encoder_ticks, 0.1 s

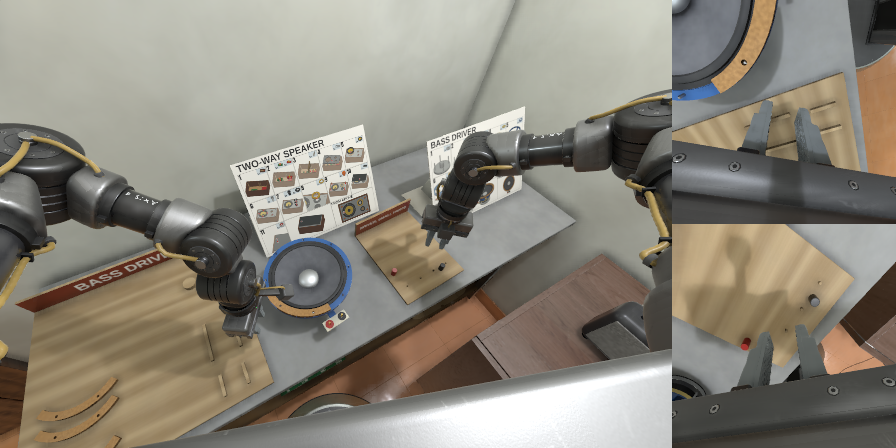R joints 90 41 -122 96 -58 -3 -13, 504 -343 132, 0 0 -100, -40 -92 0, 26. L joints 87 14 -120 124 -65 -20 92, 357 132 139, 1 -1 -100, -97 24 -1, 26. Torso joints 875. Base. Camera 125 -11 763, 61 -9 -79, -15 -99 0
3070,2518,657,3136,1392,2014,1901,26,3036,2209,678,3456,1312,1822,3097,26,875,0,0,2048

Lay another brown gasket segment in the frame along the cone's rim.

3071,2518,657,3138,1390,2014,1902,26,3026,2312,648,3506,1327,1779,3083,26,874,0,0,2048
